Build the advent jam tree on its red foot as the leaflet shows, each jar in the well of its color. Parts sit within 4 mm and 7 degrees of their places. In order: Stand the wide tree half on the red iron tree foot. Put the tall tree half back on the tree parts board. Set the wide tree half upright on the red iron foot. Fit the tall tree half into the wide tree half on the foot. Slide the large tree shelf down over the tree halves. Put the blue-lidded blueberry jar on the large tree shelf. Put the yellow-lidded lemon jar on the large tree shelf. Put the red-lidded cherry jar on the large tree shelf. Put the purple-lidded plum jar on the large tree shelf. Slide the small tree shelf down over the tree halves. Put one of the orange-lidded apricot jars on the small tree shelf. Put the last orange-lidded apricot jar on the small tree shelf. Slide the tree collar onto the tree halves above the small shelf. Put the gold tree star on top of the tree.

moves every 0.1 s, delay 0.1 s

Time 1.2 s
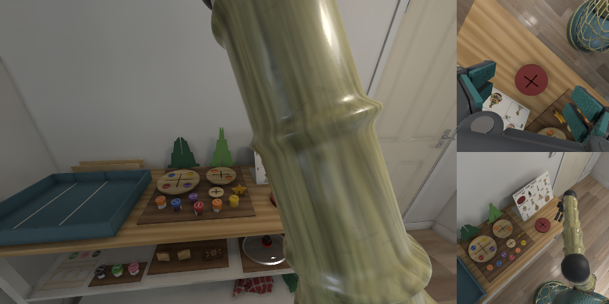C524 R588562379499600500412499452112e505468300

hold
R500498500
R500495500e500496500
R500492499e500491500
R499488499e500487500
R499484500e500483500
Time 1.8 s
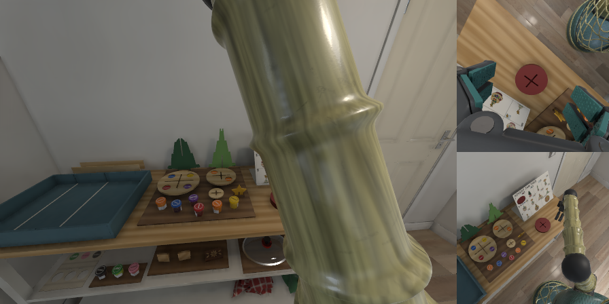C524 R588562379499600500412499452112e505468299

R500479500e500480500
R500476500e500479499
R500475499e500479498
R499476499e500479498
R499479500e500479500
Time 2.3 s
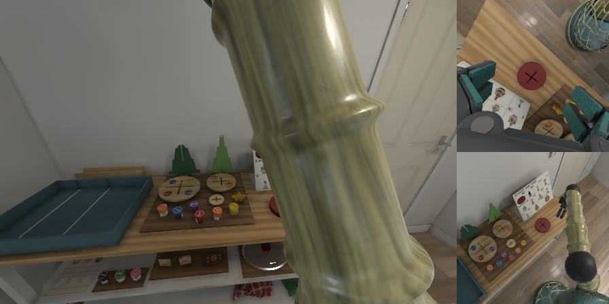C524 R588560379499600500412499452112e505469299

R500478500e500479500
R500480500e500480501
R500480499e500480500
R499480499e500480500
R499479500e500479500
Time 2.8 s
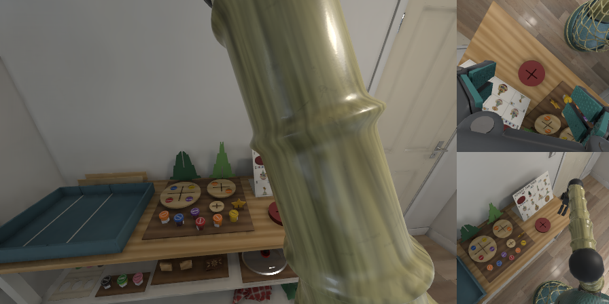C524 R588560379499600500412499452112e505469299

R500480500e500479501
R500478500e500479500
R500479499e500479500
R500478499e500479499
R499479500e500479500
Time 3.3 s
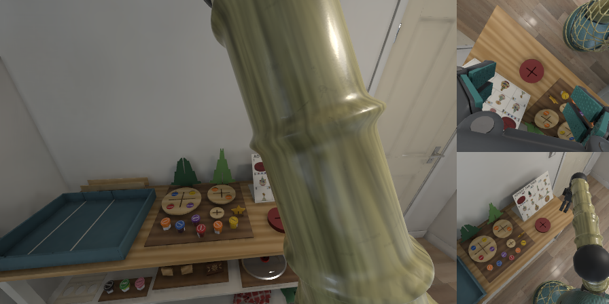C524 R588560379499600500412499452112e505469299

R499480500e500479501
R500479500e500478501
R500478500e500478500
R500478499e500479499
R500479499e500480500
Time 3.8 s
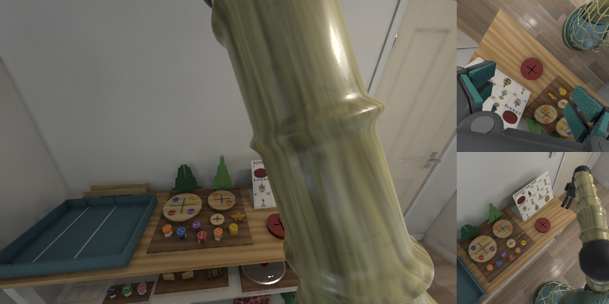C524 R588561379499600500412499452112e505469299

R499480500e500480500
R499480500e500480500
R500480500e500480500
R500479499e500480500
R500479499e500480500
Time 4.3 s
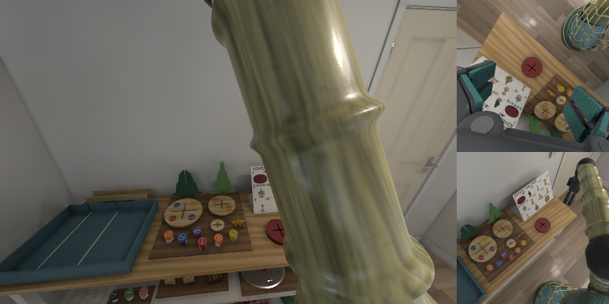C524 R588560379499600500412499452112e505468299

R499480500e500480500
R499481500e500480500
R500480499e500480500
R500480499e500480500
R500483500e500480502
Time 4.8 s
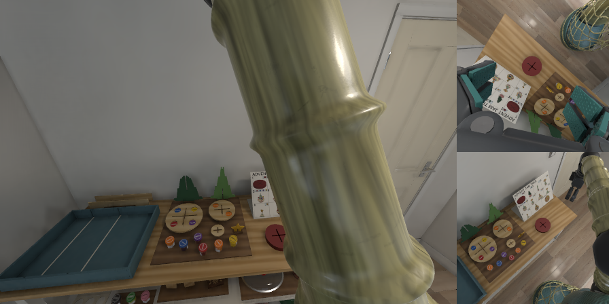C524 R588560379499600500412499452112e505469299

R499488500e500483503
R499493500e500490501
Re500496500
R500498500
hold
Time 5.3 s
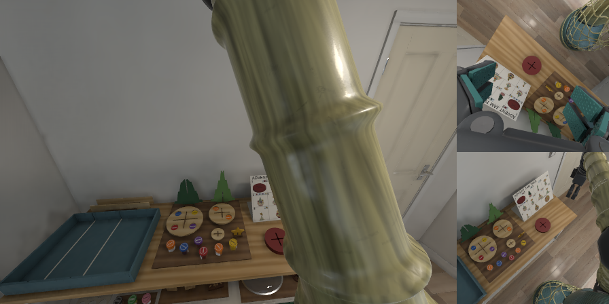C524 R588563379499600500412499452112e505468300

hold
hold
B500500508
B500500523
R498499500 B500500540
R496499501 B500500554
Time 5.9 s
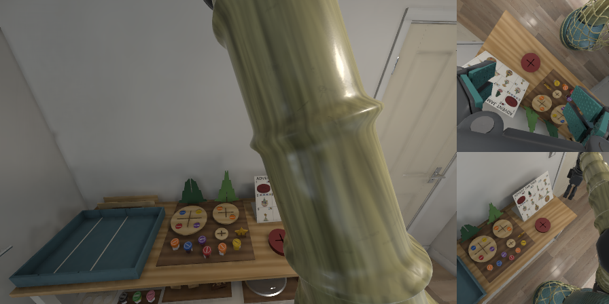C524 R588562379499600500412499452112e506468300

B500500563
R498499500 B500500566
R499499499 B500500564
B500500558
B500500545
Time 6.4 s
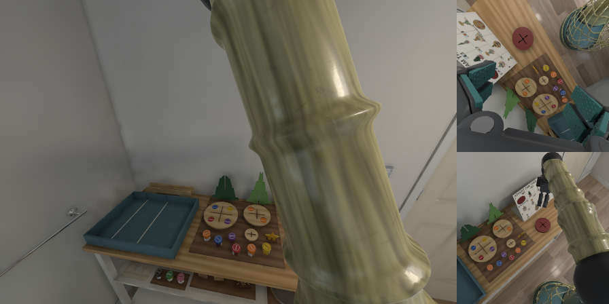C524 R587562379499600500412499452112e507468300

R501499499 B500500529
R503500498
R504500498
hold
hold
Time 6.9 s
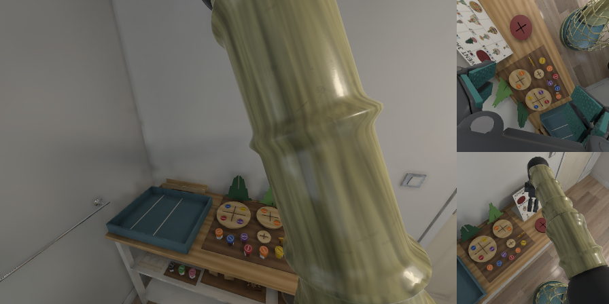C524 R588562379499600500412499452112e505468300

hold
hold
hold
R500500500
R497503504
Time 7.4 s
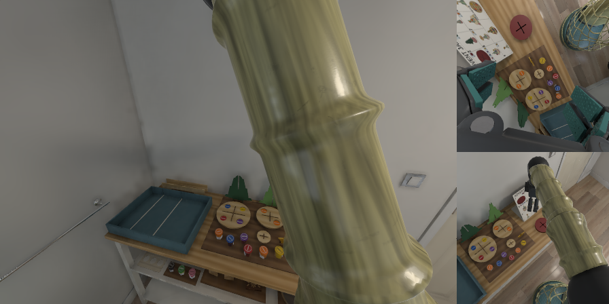C524 R588562379499600500412499452112e505468300

R493506508499499499500
R487511516498497499500
R481517524497495498460e491512520
R474524533496493497460e486518528
R469529541495491496460e485523532
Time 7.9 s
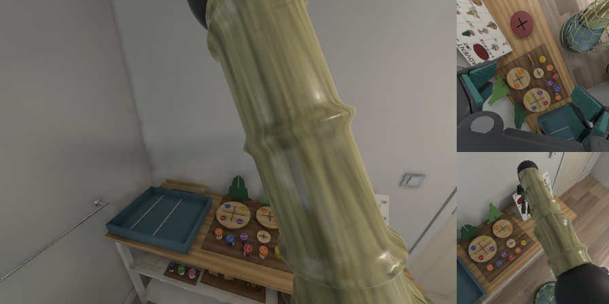C524 R581568387502600496415499448105e503471305

R466532544494490496460e484526535
R465532545493489495464e483529536
R466532545494488494500e482531535
R466532545494487494500e482534533
R465532545494486493500e482537533
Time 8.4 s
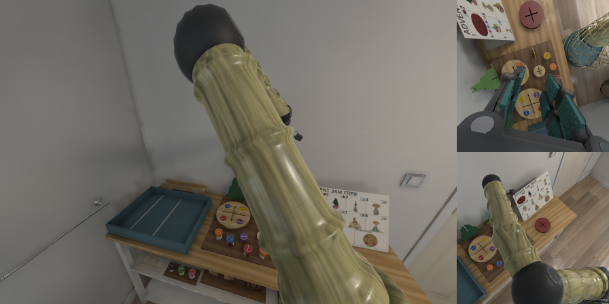C524 R563586411513598485427499432035e494486324

R466532545494486493500e482539531
R466533545494486492500e482541530
R466533546495486492500e483543529
R466532546496487492500e485545527
R465532545496487492500e487547527
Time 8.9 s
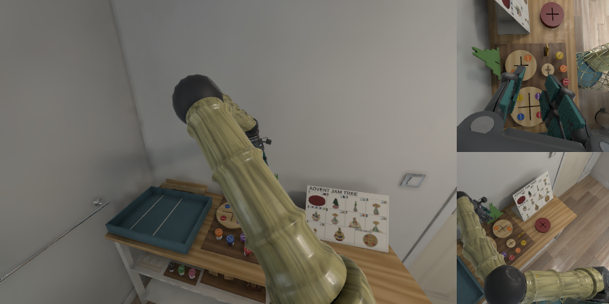C524 R545604436531593479447499415035e484508341

R466532546496487491500e489548525
R467532546497487492500e492549525
R467532544498489493500e496549524
R469529542499490493500e499549523
R472526538499492494500e504545520
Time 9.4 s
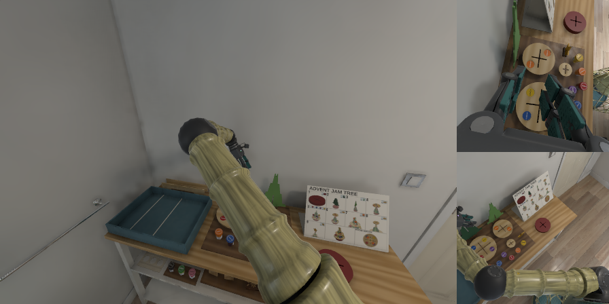C524 R527621460549585482466499406035e480534355

R476523532500494496500e507541520
R480519527500496498500
R484515522500497499500
R489511517
R491507512
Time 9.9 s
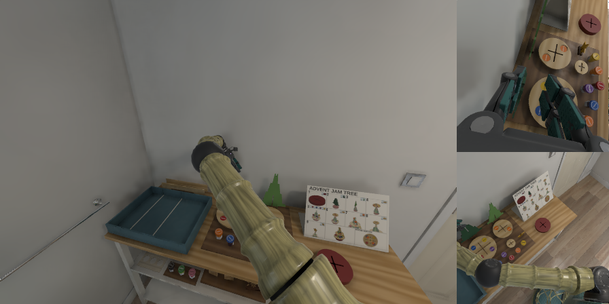C524 R515632475555582485475499403035e485556366

R494504507501500500500
R496502504
hold
hold
hold
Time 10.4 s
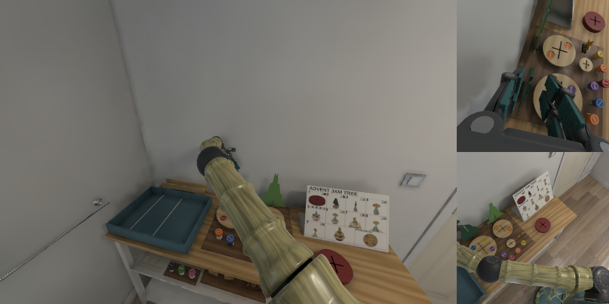C524 R513634478555582485475500403035e488562369

hold
hold
R499499500
hold
R500499499
R500499499
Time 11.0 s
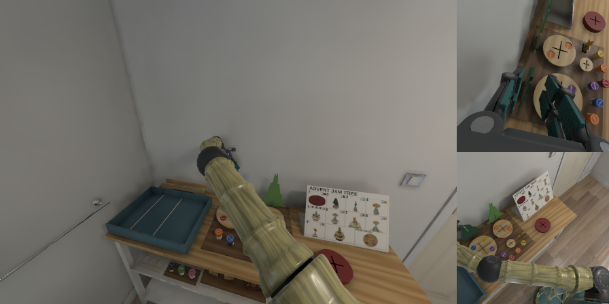C524 R513634478555582485475500403035e488562369

hold
hold
R501504499
R502509499
R504516498
R506523498
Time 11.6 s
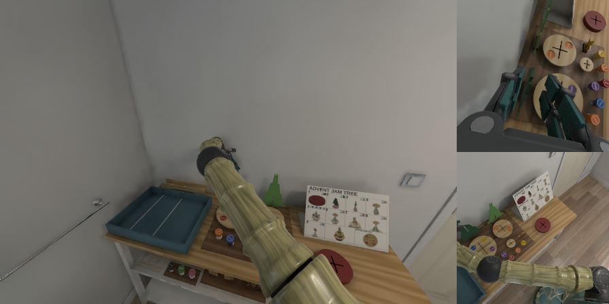C524 R513636478555582485475500403035e488562369

R507527498
R508527498
R507524498
R505521498e498513501
R503518498
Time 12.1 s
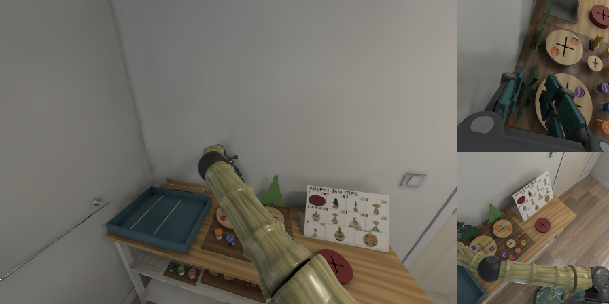C524 R517649477555582485475500403035e488568370

R503515498
R503513498
R504513498
R504513499
R503511499
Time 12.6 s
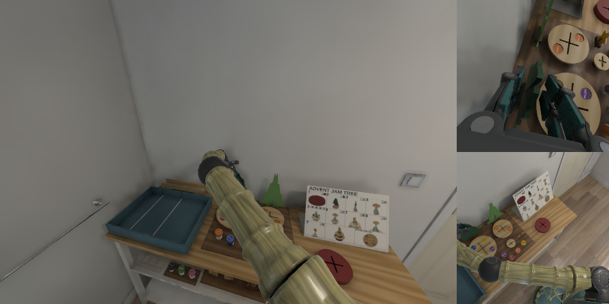C524 R519658476555582485475500403035e488573371

R501508499
R500504499
hold
R500500499
R500500499500500500464
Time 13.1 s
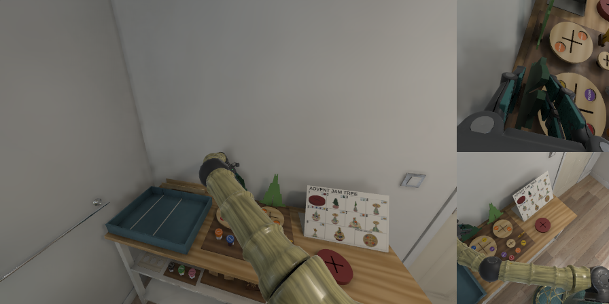C524 R520662476555582485475500403035e489575371

hold
R500499500
hold
hold
hold
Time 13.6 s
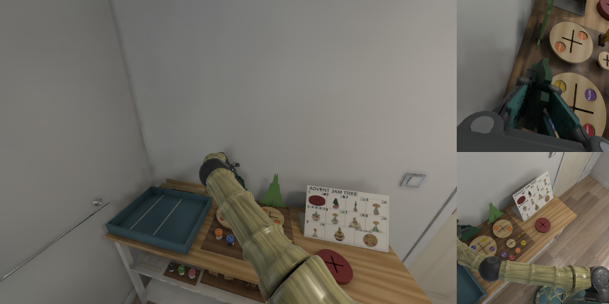C524 R520662476555582485474500403005e489575371

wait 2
R499498499
R499496499
R499492500
R500486500
R500482499
R500478499
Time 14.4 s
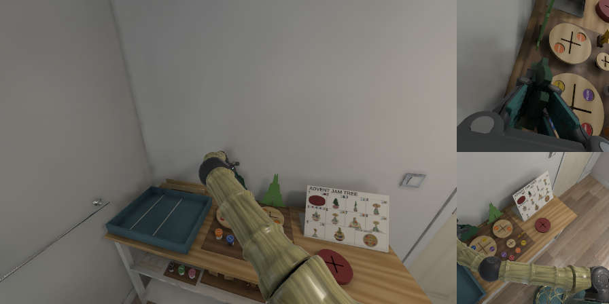C524 R520659476555582485475500403005e489573371

R499480499
R499485500
R500492500
hold
hold
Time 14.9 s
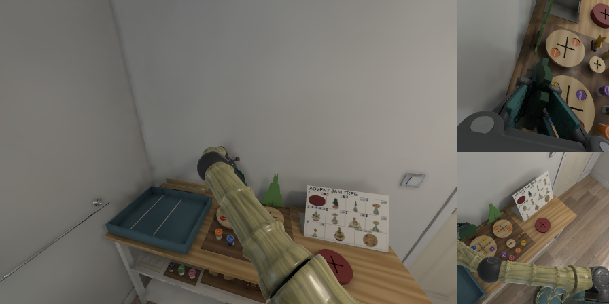C524 R520651476555582485475500403005e488567370

hold
hold
R502498496
R506497493
R512495488499500501500e492487493
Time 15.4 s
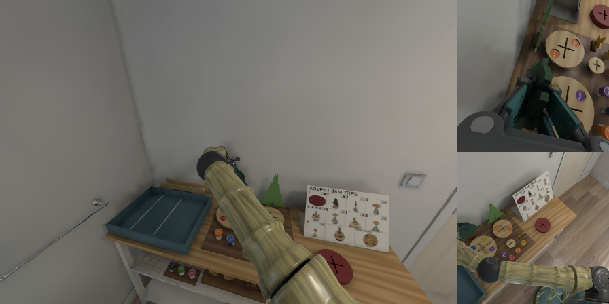C524 R521651475555582485475500403005e487567369

R519492482
R528490473499500500500
R535489466498500501500
R542489460e491465485
R546489457498500501500e494467486
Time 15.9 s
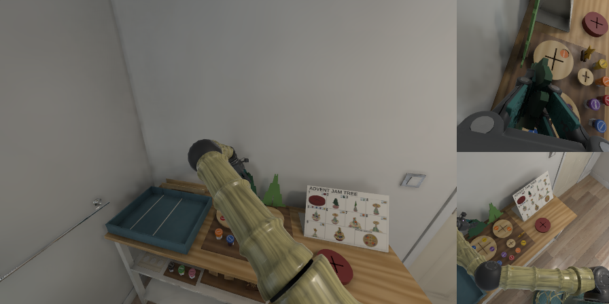C524 R533647464554583484475498403005e483554364

R548491455497500501500e499468488
R547492456496500501500e504470491
R547495456496501501500e508473494
R548497455497501501500e511474495
R548498455497500502500e513477497
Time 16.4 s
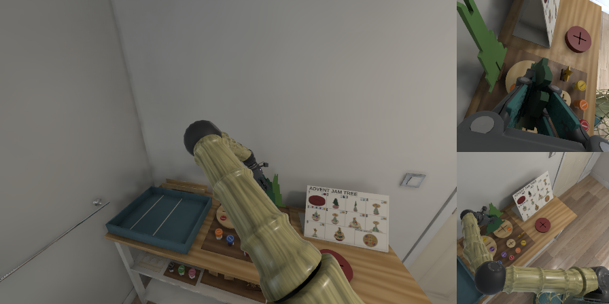C524 R561644439552583480475492403005e483536358

R548498454496500502500
R548498455496500501500
R549499455497500501500e522481502
R549500455497500502500e523483503
R547501456497500502500
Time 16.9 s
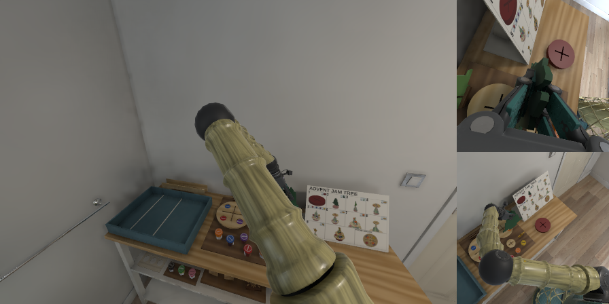C524 R587643415549584476476486404005e492524357

R547503456497500501500
R548505456497500501500
R545507458497500501500e531493508
R542509460497500501500e529498509
R537511465
